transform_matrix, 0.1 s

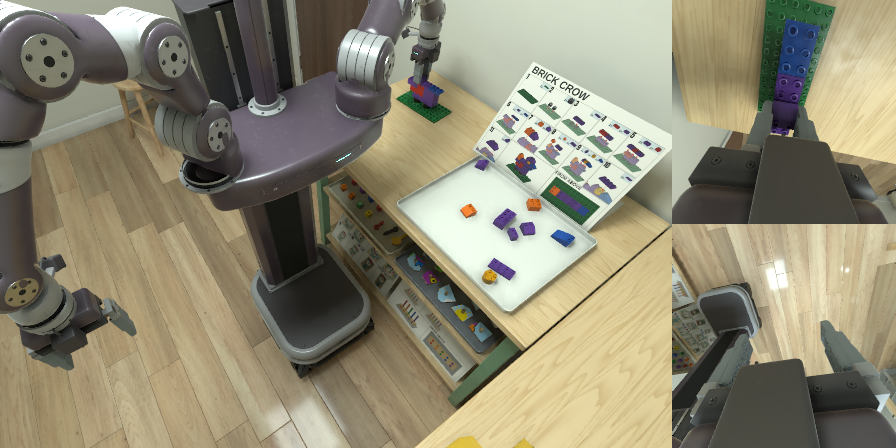R 237 -498 236, 0 0 -100, 0 -100 0, 94. L -203 649 101, 0 0 -100, 10 -100 0, 31. Base. Camera 654 -273 866, -51 32 -80, 55 83 -2
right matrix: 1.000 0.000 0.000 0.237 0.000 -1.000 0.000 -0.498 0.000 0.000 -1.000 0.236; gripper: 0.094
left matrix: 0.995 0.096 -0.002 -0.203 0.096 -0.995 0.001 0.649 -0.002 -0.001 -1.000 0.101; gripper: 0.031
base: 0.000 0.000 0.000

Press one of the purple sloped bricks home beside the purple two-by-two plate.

right matrix: 1.000 0.000 -0.001 0.237 0.000 -1.000 0.001 -0.498 -0.001 -0.001 -1.000 0.237
left matrix: 0.995 0.095 -0.002 -0.203 0.095 -0.995 -0.001 0.649 -0.002 0.001 -1.000 0.102; gripper: 0.000
